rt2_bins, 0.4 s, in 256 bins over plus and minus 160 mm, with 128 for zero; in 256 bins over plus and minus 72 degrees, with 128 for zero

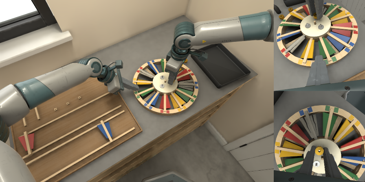R 619 -138 922, 0 0 -100, -65 76 0, 24. L 639 40 904, -3 -62 -79, -100 6 0, 0. Base. Camera 248 128 1549, 50 -12 -86, -28 -96 -3

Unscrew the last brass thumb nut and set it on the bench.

0 128 128 128 128 128 213 255 128 128 128 128 128 128 255 128 128 128
